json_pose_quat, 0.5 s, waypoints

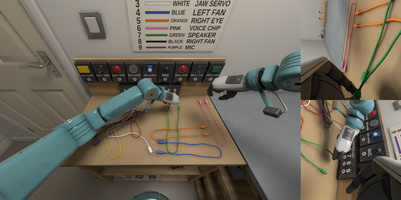R 490 -272 194, 35 -24 -91, 57 82 0, 11, tips 15 29 124, 15 66 126, 6 43 74. L 582 -109 64, 60 -10 -79, 16 99 0, 0, tips 13 -40 122, 18 -60 127, 6 -36 72. Base. Head 0 46. Camera 177 0 494, 70 0 -72, 0 -100 0
{"right": {"position": [0.490, -0.272, 0.194], "rotation": [0.206, 0.291, 0.932, -0.065], "gripper": 0.011, "thumb": [0.015, 0.029, 0.124], "index": [0.015, 0.066, 0.126], "middle": [0.006, 0.043, 0.074]}, "left": {"position": [0.582, -0.109, 0.064], "rotation": [0.321, 0.077, 0.944, -0.025], "gripper": 0.000, "thumb": [0.013, -0.040, 0.122], "index": [0.018, -0.060, 0.127], "middle": [0.006, -0.036, 0.072]}, "base": [0.000, 0.000, 0.000], "head": [0.000, 0.801]}

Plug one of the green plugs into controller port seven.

{"right": {"thumb": [0.015, 0.028, 0.124]}, "left": {"position": [0.599, -0.073, 0.065], "rotation": [0.328, -0.003, 0.945, 0.000], "thumb": [0.018, -0.064, 0.112], "index": [0.020, -0.035, 0.117]}, "head": [0.002, 0.801]}
